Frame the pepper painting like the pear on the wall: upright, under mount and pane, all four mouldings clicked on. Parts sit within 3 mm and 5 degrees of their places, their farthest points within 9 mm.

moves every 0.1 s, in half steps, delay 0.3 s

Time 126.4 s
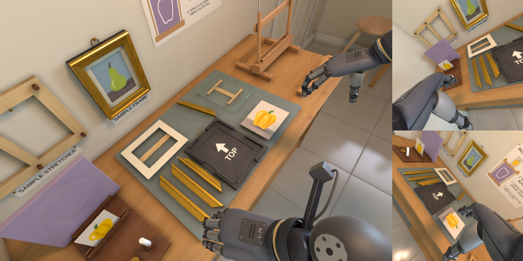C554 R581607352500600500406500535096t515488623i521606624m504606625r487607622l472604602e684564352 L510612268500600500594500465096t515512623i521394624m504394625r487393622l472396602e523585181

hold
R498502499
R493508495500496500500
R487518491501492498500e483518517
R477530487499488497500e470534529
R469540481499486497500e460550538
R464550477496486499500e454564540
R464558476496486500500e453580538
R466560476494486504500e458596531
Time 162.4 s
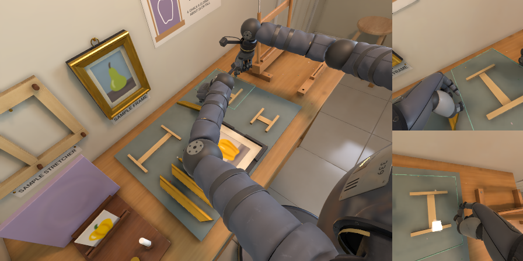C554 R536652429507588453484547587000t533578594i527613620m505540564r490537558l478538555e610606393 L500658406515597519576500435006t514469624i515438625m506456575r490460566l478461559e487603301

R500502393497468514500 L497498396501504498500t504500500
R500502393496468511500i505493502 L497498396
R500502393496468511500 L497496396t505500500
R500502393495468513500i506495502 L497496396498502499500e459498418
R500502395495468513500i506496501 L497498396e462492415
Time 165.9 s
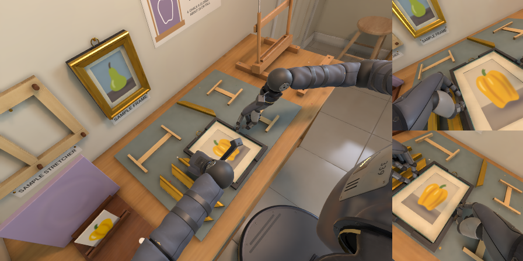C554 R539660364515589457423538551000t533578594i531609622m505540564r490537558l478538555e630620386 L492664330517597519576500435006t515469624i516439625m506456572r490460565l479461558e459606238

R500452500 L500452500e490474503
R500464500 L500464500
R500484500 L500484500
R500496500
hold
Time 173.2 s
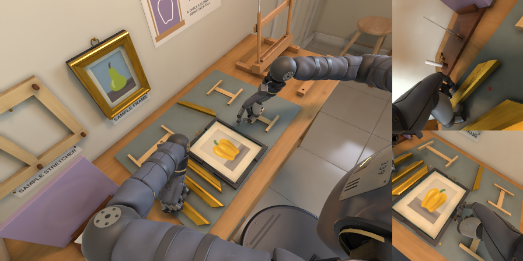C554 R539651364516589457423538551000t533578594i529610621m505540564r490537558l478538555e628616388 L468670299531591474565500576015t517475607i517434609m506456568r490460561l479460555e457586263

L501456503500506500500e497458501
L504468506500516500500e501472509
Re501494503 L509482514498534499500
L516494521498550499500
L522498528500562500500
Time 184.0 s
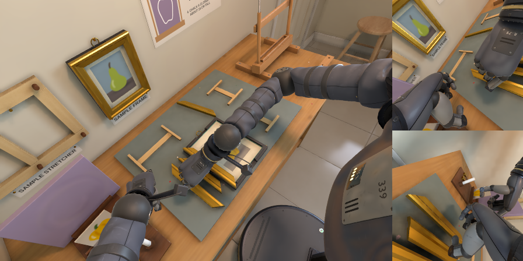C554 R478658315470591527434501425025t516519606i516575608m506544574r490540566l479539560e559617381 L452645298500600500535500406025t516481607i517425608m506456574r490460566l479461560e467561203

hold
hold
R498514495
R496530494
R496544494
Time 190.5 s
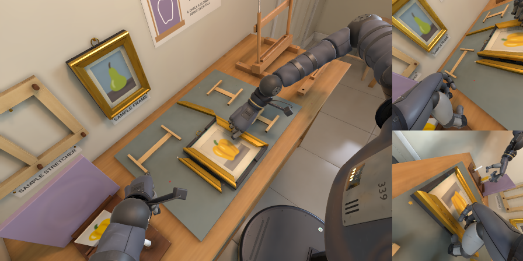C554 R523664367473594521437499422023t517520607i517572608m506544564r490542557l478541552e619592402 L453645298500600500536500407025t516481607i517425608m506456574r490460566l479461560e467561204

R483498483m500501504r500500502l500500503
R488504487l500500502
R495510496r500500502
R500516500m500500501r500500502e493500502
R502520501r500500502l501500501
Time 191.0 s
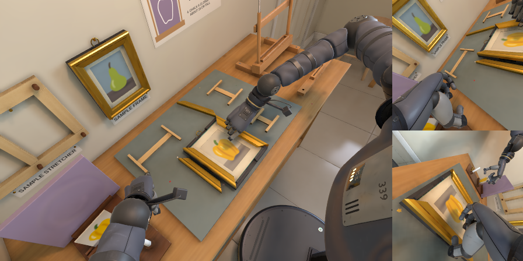C554 R519662364473594521437499422025t517519607i516575608m506543573r490541562l478540557e616593402 L452645298500600500536500407025t516481607i517425608m506456574r490460566l479461560e467561204

R502520501r500500502
R500522500
Rr500499501l500500501
Rr500499501
Rt503498501
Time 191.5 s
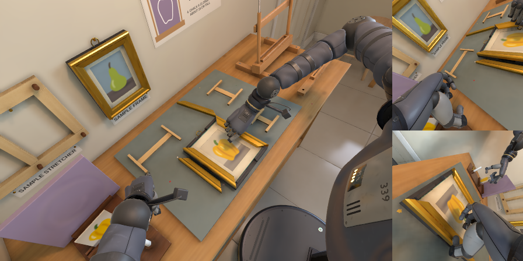C554 R520664364473594522437500422024t515520606i516575608m506543574r490541565l479540559e615593403 L453645298500600500536500407025t516481607i517425608m506456574r490460566l479461560e467561204

hold
R499516502t504498502
R499500502
R497482501t504498502
R493464495t504498501
R487456484497500501500t500500499
R465472458496500499500t498501499
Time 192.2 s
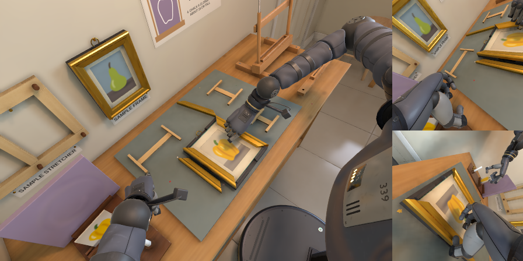C554 R519663364473594522437500422025t517519607i516575608m506543574r490540566l478539560e615593403 L452645298500600500536500407025t516481607i517425608m506456574r490460566l479461560e467561204

R439492436497502497500
R418504417498502495500
R408504405496502494500
R405502401496504494500e360548463
R410504405498504495500e369536456
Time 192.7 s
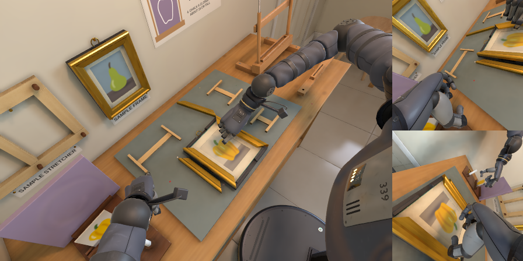C554 R510657353475595520437499423025t517519606i516575608m506543574r490540566l478539560e600600402 L453645298500600500536500407025t516481607i517425608m506456574r490460566l479461560e467561204

R430516421497502497500
R449526444
R473526470498500499500
R492518488
hold
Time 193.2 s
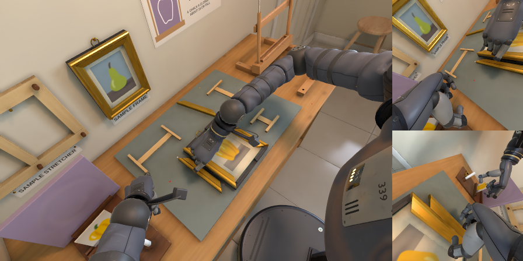C554 R487659330481597517435500424025t517519606i516575608m506543574r490540566l478539560e570610392 L452645298500600500536500407025t516481607i517425608m506456574r490460566l479461560e467561204

R500504500
hold
R500500500
R500500500
R494502493
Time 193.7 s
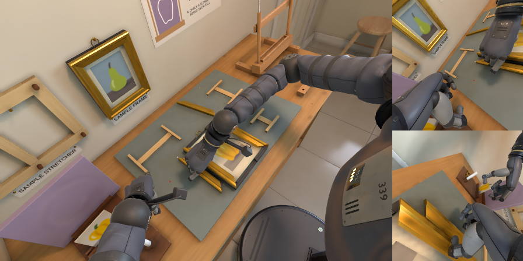C554 R485663327481597517435500424025t517519606i516575608m506543574r490540566l478539560e568612390 L453645298500600500536500407025t516481607i517425608m506456574r490460566l479461560e467561204

R487508484
R483520478
R484530481
R490528488
R496526494
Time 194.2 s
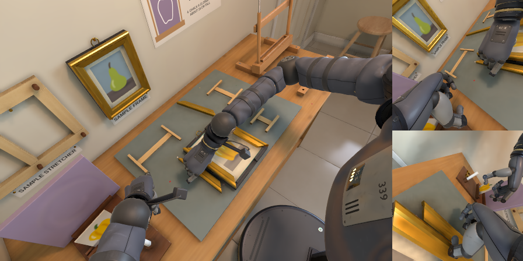C554 R482665324481597517435500424025t516519606i516575608m506543574r490540566l478539560e566613388 L453645298500600500536500407025t516481607i517425608m506456574r490460566l479461560e467561204

R494524493498500499500
R490518492t504500500
R486510486
R483508478t503500500
R481508476
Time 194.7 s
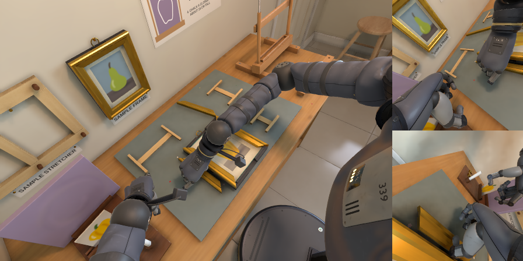C554 R479667321482597518435502424025t515519606i516575608m506543574r490540566l478539560e562615385 L452645298500600500536500407025t516481607i517425608m506456574r490460566l479461560e467561204

R483510478
R488506487
R496500494t500500501
R505498504t499500501
R510500512
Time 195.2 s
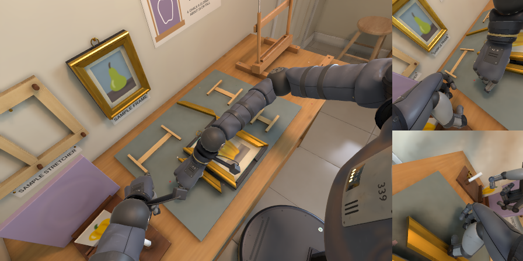C554 R475669316481597517435501424025t518519606i516575608m506543574r490540566l478539560e557617380 L452645298500600500536500407025t516481607i517425608m506456574r490460566l479461560e467561204

R516500519t499500500
R519504522
R515510517t499499500
R507518509
R502520505
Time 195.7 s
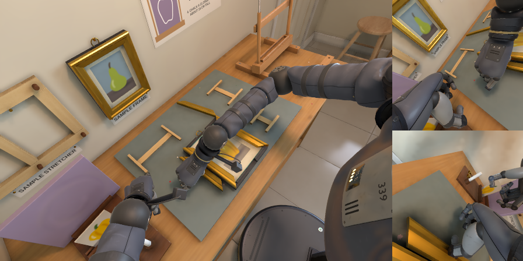C554 R478668319481597517435500424024t517520606i516575608m506543574r490540566l478539560e561616383 L452645298500600500536500407025t516481607i517425608m506456574r490460566l479461560e467561204

Rt501501501i500496500
Rt503509501i502488500
hold
Ri501489500
Rt502508500i500495500
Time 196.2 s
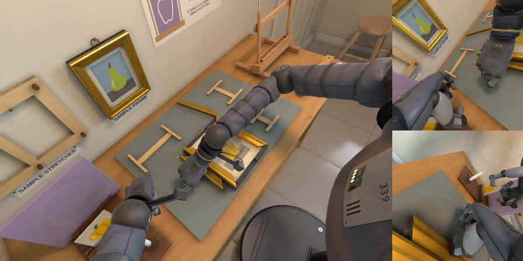C554 R479669319481597518435501424020t515522606i517571608m506543574r490540566l478539560e561616383 L453645298500600500536500407025t516481607i517425608m506456574r490460566l479461560e467561204

Rt502508500i500497500
Rt502504501
Rt502499500i501496499m500500499r500500499l501500499
Rt502502498i501494498m500500497r500500497l501500497
Rt502504498i501494497
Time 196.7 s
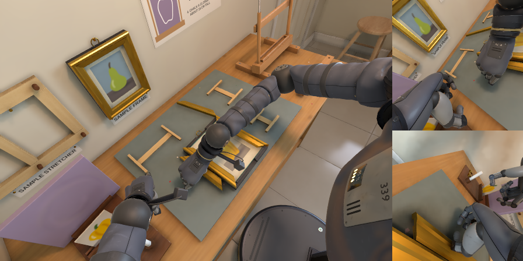C554 R479668320481597518434501425008t515529607i518561608m506543574r490540566l478539560e561616383 L453645298500600500536500407025t516481607i517425608m506456574r490460566l479461560e467561204

Rt502505498m500500497r500500497
Rm500500497r500500497l500500498
Rt502501502i499505503m500500502r500500502l500500502
Rt503501501m500499503r500501503l500500502
R500510500t503501501
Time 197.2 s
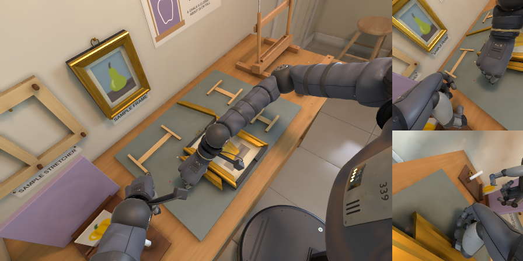C554 R479669320481597518434501424000t515533604i519554605m506543570r490540562l479540556e561616383 L453645298500600500536500407025t516481607i517425608m506456574r490460566l479461560e467561204

R499498502t504501501m500500502r500500502l500500502
R500480500i500501500
R500460500t502500502
R502450501499498502500t499500501
R512460502500490500500t499500500
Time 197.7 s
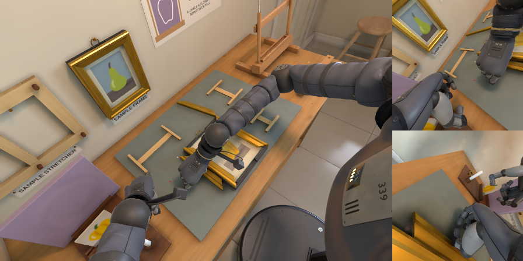C554 R479667320482597517435501424002t519535606i518560608m507543574r490540566l479539560e561616384 L452645298500600500536500407025t516481607i517425608m506456574r490460566l479461560e467561204

R526476506500476500500t499500499
R548490510500458500500
R567496515500442500500
R579498518498434499500
R582500516498428499500
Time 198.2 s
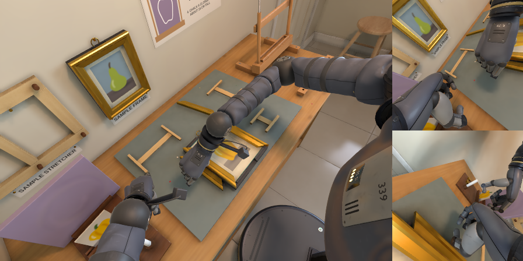C554 R484659321478597514449501414002t518535606i518560608m507543574r490540566l479539560e564610389 L452645298500600500536500407025t516481607i517425608m506456574r490460566l479461560e467561204

R581500518498426499500
R581500518501426498500
R581500518501428498500e521488512
R581500518499428497500e515488510
R579500518499428497500e510492506
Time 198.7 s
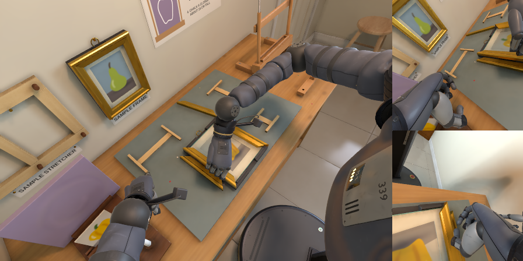C554 R506658325474597498512501401002t518535606i518560608m507543574r490540566l479539560e575605396 L452645298500600500536500407025t516481607i517425608m506456574r490460566l479461560e467561204

R577502517501430498500e507494505
R563508514501442498500e503494503
R548514510501456498500e500500500
R526516506501474498500
R512514502
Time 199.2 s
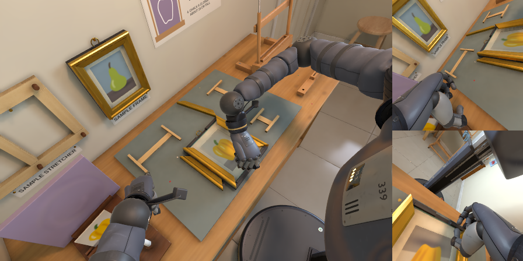C554 R526659329481597483567500426002t518535606i518560608m507543574r490540566l479539560e579602398 L453645298500600500536500407025t516481607i517425608m506456574r490460566l479461560e467561204

R502508501
R500502500500500500500
R500500500
hold
Rt499495500i499504500
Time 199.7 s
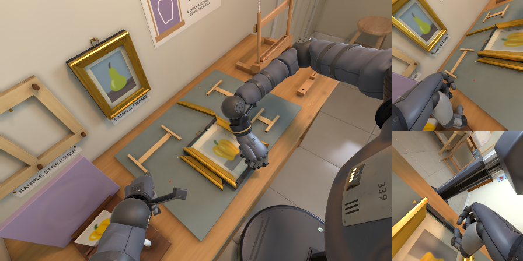C554 R530661330483597481575500434002t518535606i518560608m507543574r490540566l479539560e578603398 L452645298500600500536500407025t516481607i517425608m506456574r490460566l479461560e467561204

R498492499t498487501i498512500
R494484500501500498500t498487500i498514500
R479480498504500495500t499489500
R458482497509500493500
R427488495515500489500
R403496495520500482500
R391498494522500481500
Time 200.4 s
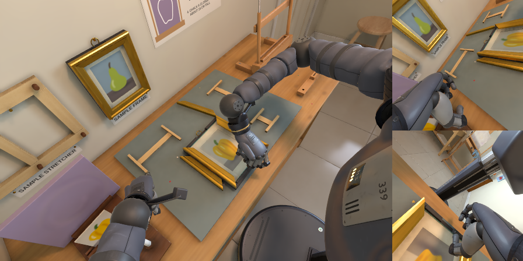C554 R527658330485597483575499434023t516520607i516574608m507543574r490540566l479539560e573602397 L453645298500600500536500407025t516481607i517425608m506456574r490460566l479461560e467561204

R389498494524500481500e383478421
R393498493524498483500e391472411
R405498496521498484500
R432502498515500489500
R460506499508500495500
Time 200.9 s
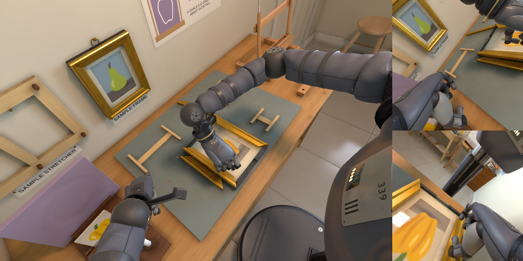C554 R501657329502600501575499434025t516519607i516575608m507543574r490540566l479539560e542598378 L452645298500600500536500407025t516481607i517425608m506456574r490460566l479461560e467561204

R482514502504500500500
R496524500
R502532501
R502536501
R500534500
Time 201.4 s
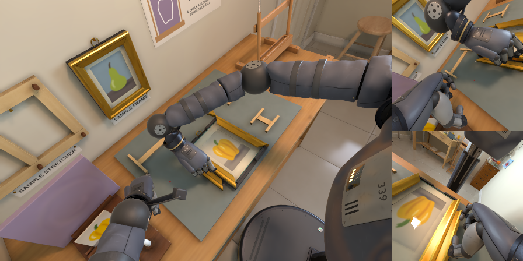C554 R488659329510599510575499434025t516519607i516575608m507543574r490540566l479539560e532598365 L452645298500600500536500407025t516481607i517425608m506456574r490460566l479461560e467561204

R500528500
R500518500
R500510500
R496502494
R490500488
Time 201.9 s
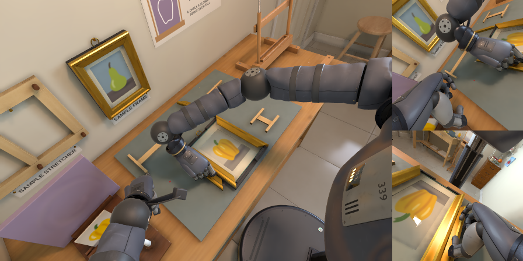C554 R488668329510599511576500435025t516519607i516575608m507543574r490540566l479539560e533602363 L452645298500600500536500407025t516481607i517425608m506456574r490460566l479461560e467561204

R482500480
R478500472
R475500469
R475500471
R478500474
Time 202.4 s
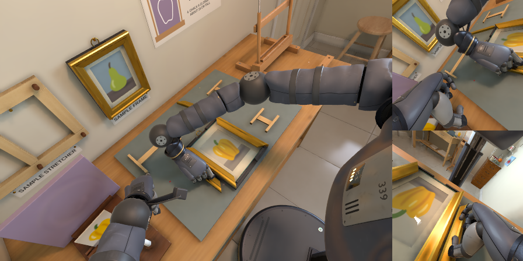C554 R485668326509599510576500434025t516519607i516575608m507543574r490540566l479539560e530602357 L452645298500600500536500407025t516481607i517425608m506456574r490460566l479461560e467561204

R484500481
R491500490t500501500
R497498497
R500484500
R501470503e498482516
